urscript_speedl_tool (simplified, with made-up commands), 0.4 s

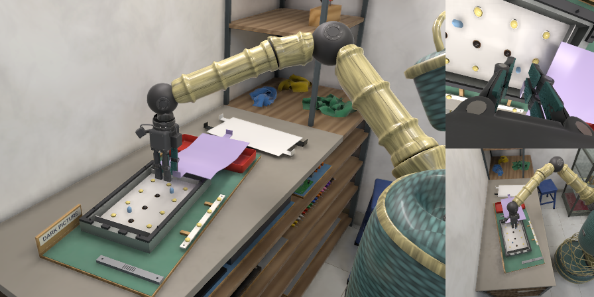R -159 646 1100, 0 100 -1, 41 1 91, 28. Camera 741, 1 46 89, 100 -1 0

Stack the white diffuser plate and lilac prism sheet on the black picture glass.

speedl(in_tool([0.002, -0.002, 0.010, -0.01, 0.00, 0.00]), a=5)
rq_move(191)
